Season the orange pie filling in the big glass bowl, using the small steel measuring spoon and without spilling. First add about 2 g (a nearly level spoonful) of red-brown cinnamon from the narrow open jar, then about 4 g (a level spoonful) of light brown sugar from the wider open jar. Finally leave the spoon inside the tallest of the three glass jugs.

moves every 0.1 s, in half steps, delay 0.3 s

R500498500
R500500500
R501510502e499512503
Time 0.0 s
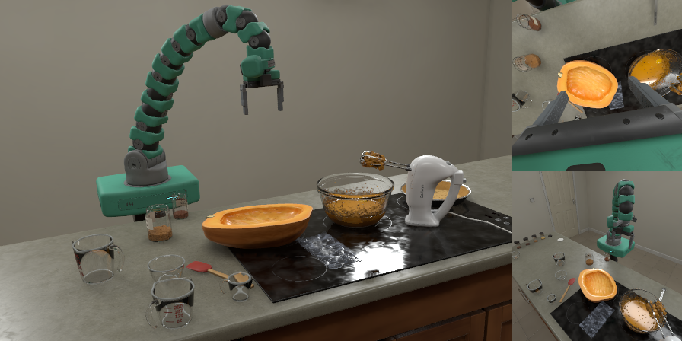C516 R508563647501600500593499536110e456497676

R499522503
R498534501
Re497530493
Re497528495
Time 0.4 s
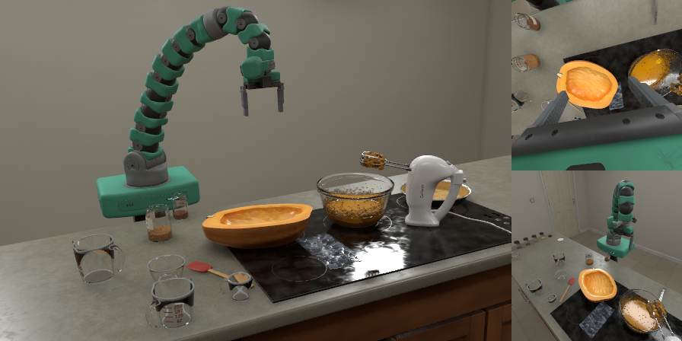C516 R509565647501600500593500536110e456498677

Re496526495
R500496500e497526495
Re497526495
Re497526495
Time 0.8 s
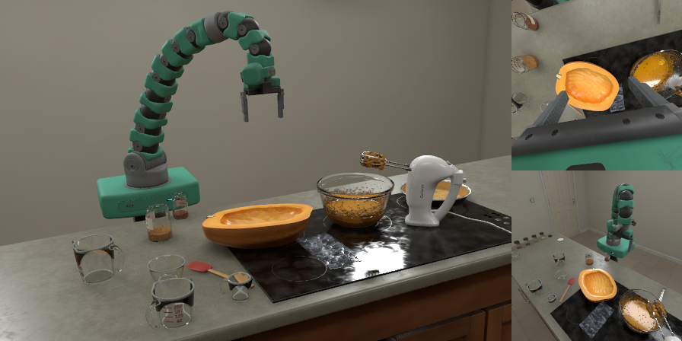C516 R508569647500600500593500536110e456500677

Re497526495
Re497526495
Re497526495
Re497526495
Re497526495
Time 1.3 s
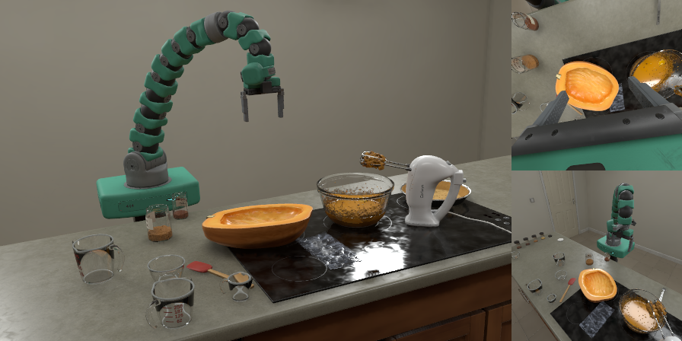C516 R508568647501600500593499536110e456500677

Re497526495
Re497526495
Re497526495
Re497526495
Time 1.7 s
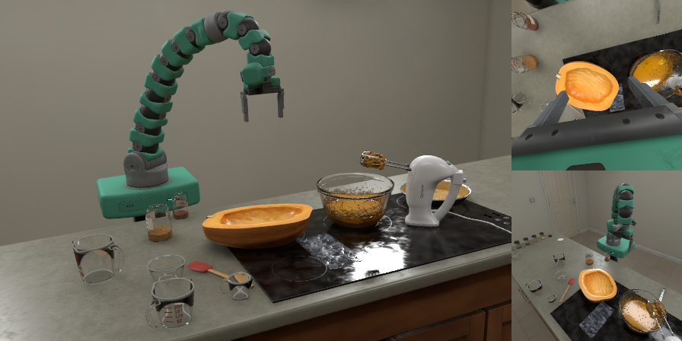C516 R508568647501600500593499536110e456500677

Re497526495
Re497526495
hold
hold
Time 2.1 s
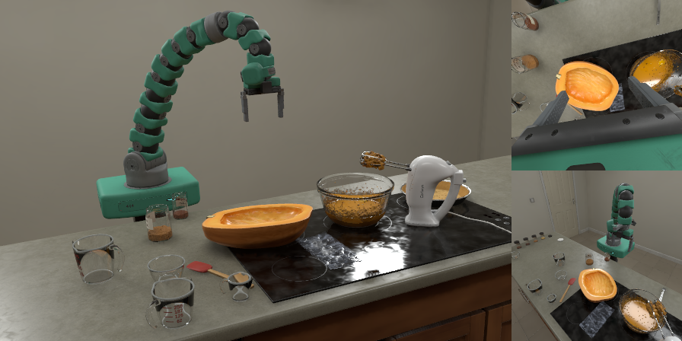C516 R508568647501600500593499536110e456500677

R501500502
R499508503e500510500
R498520501e500524500
R500532500e500536500
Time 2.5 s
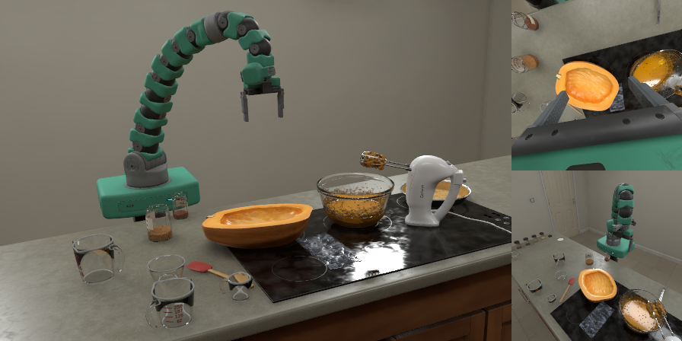C516 R508568647501600500593499536110e456500677

R500540500e500540500
R501548502e500542500
R498544501e500542500
R498542501e500542500
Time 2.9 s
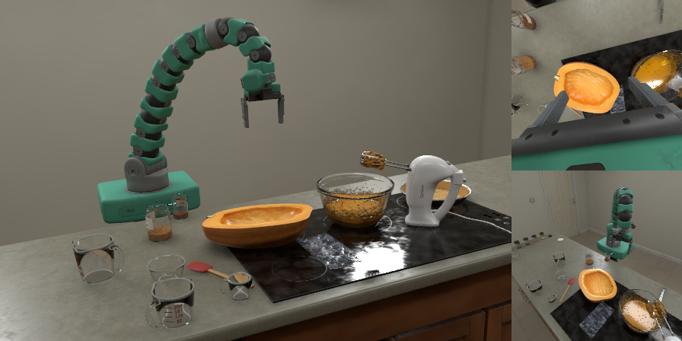C516 R509575647501600500593499536110e456504677

R498536501e500542500
R501540502e500542500
R501538502e500540500
R499536503e500540500
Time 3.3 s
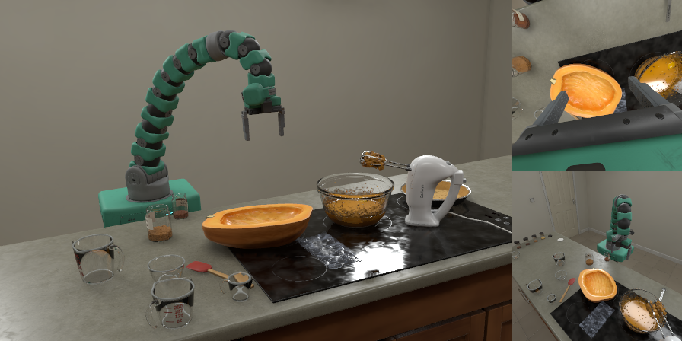C516 R508585647501600500593499536110e456514677

R498536501e500540500
R498538501e500540500
R500538500e500540500
R501538502e500540500
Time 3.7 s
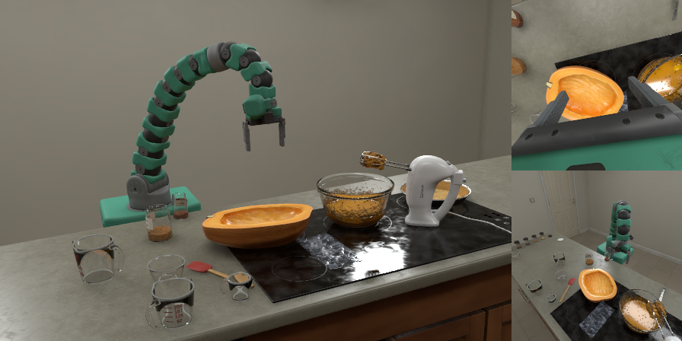C516 R508594647501600500593499536110e456523677

R500534500e500538500
R498534501e500538500
R498532501e500540500
R501526502e500538500
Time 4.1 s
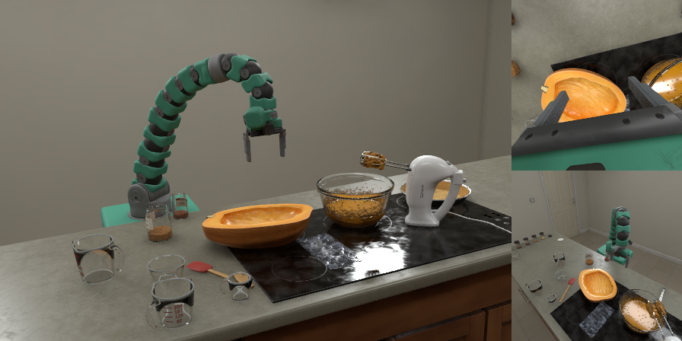C516 R509603647501600500593499536110e456531677

R500512500e500524500
R500502500
hold
hold
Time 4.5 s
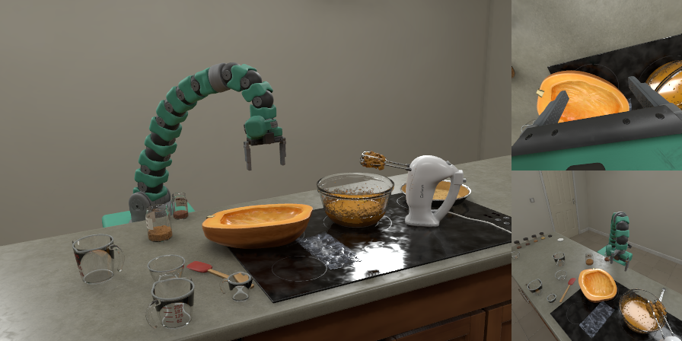C516 R508610647501600500593499536110e456540677

hold
hold
R509502509
R520506519
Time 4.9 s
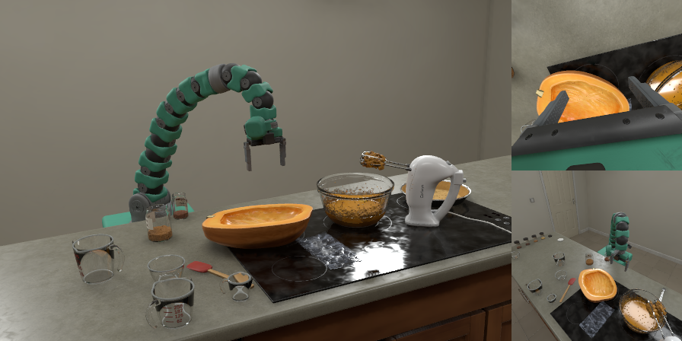C516 R508610647501600500593499536110e456541677

R537514538497498499500
R552520551495496498496
R564524563495496498500
R569524569495496498489
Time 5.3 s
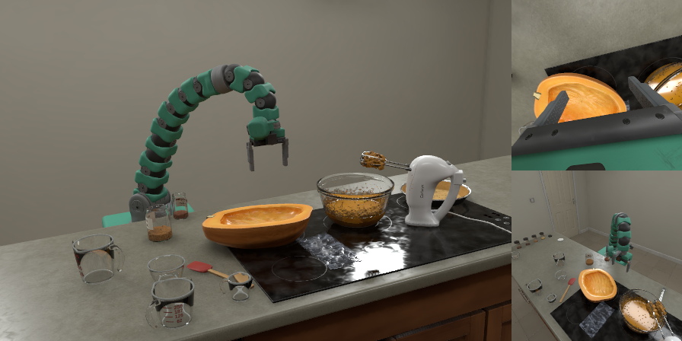C516 R512611650501600500593499536110e458541678

R573526572495496498500
R571524573494496496487
R570524571494496496500
R574524574497496497487
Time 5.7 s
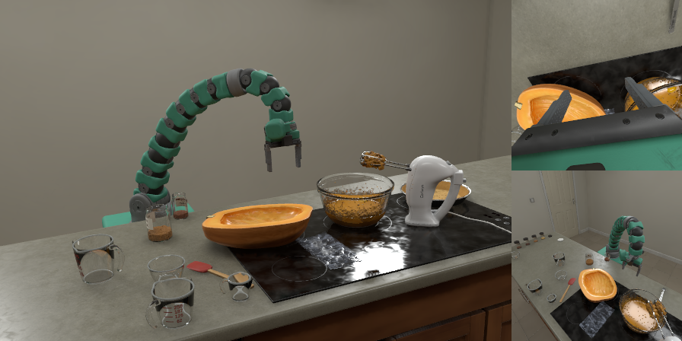C516 R526616664502600495592500539099e468545687

R574524570497496497500
R572524570496498495488
R572528570494498496500
R571528569494496496491
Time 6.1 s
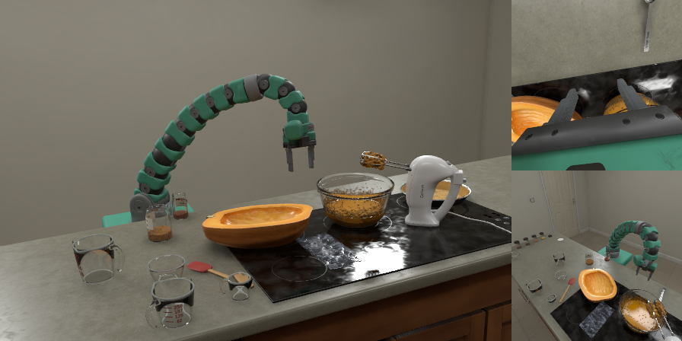C516 R542622679503600491591500542073e480552697

R572532570496496495500
R569538568497496497492e561570538
R562556557497496497500e554566541
R551568549498498496497e542558538
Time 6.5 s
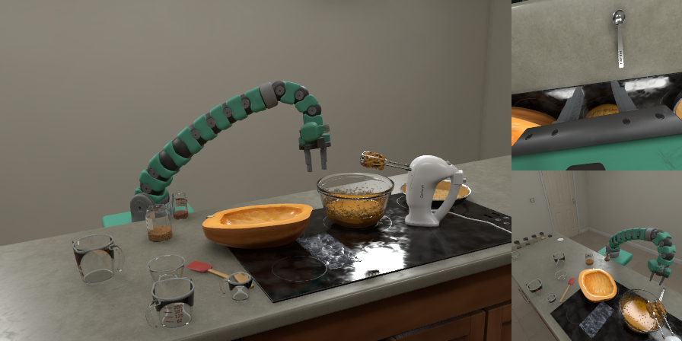C516 R558628695506599487590501544052e493563706

R530576528498498496500
R511578510
R500558500
R499534498
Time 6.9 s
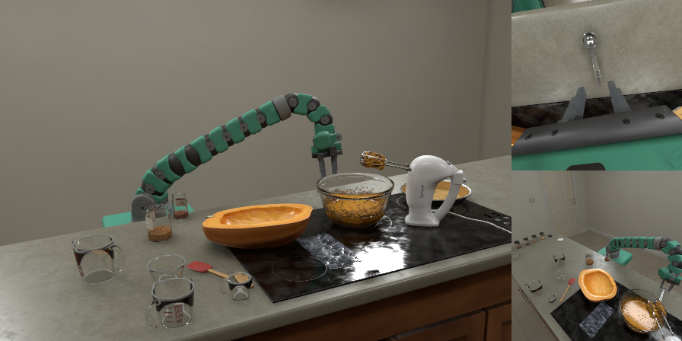C516 R571641707507599485589500546041e505578715

R499516498
hold
R498496501
hold
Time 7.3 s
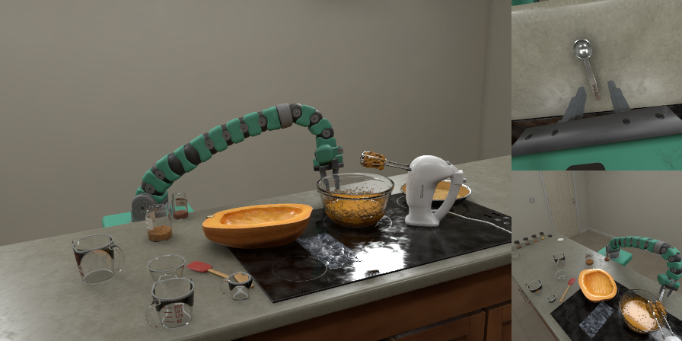C516 R571653708508598485589500546041e506582716

hold
hold
R500496500
R500494500
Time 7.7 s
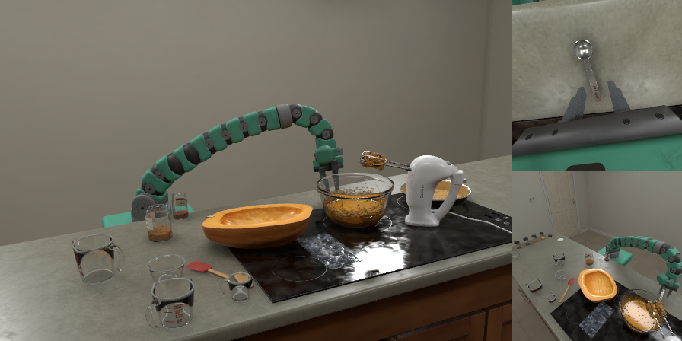C516 R571653708508598485589500546041e506582716

hold
hold
hold
R497504499500502500495
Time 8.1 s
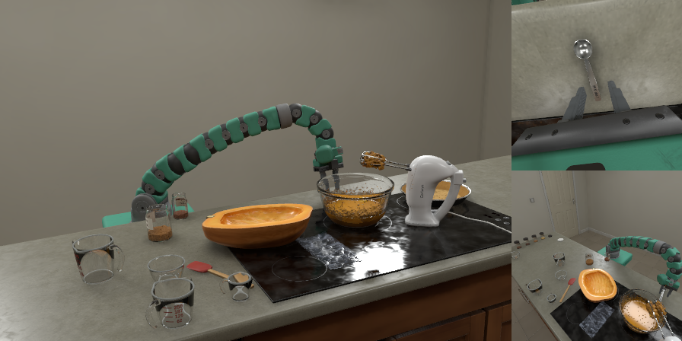C516 R571653708508598485589500546041e506582716

R495510498500502500488
R495516498
R497520497500502500490
R497520499
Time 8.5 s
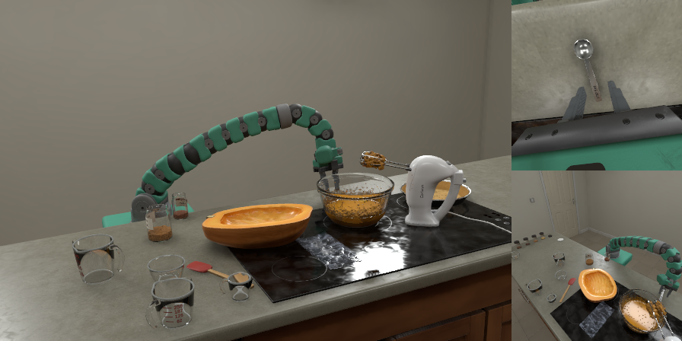C516 R571654707508598485589500546041e506582716

R497516499
R498508501
R500504500
hold
